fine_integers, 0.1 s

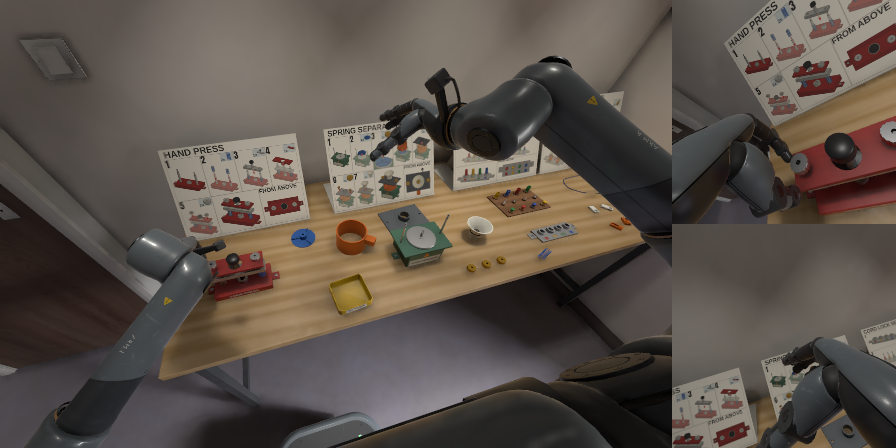R 550 -222 418, 47 60 -64, 84 -53 12, 96, tips 17 -13 122, 29 106 123, 6 107 125, -18 107 121. L 544 227 124, 1 -1 -100, -95 -32 -1, 17, tips 17 -22 123, 25 -67 125, 6 -44 75, -13 -40 66. Base. Head -14 47. Camera 124 -18 656, 66 -17 -73, -25 -97 0
54987,-22197,41832,-22436,-13123,-11267,9600,1684,-1270,12193,2906,10595,12350,560,10699,12462,-1797,10678,12108,54438,22677,12377,25466,-18355,235,1710,1663,-2192,12310,2534,-6711,12468,560,-4393,7474,-1308,-3981,6610,0,0,0,-2476,8192

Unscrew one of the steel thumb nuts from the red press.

55150,-22347,41671,-22435,-13113,-11234,9600,1682,-1267,12195,2905,10594,12350,560,10697,12462,-1797,10676,12109,56372,22035,12240,25465,-18359,194,1709,1699,-2235,12314,2537,-6839,12470,560,-4396,7409,-1328,-3996,6568,11,0,-2,-2455,8187
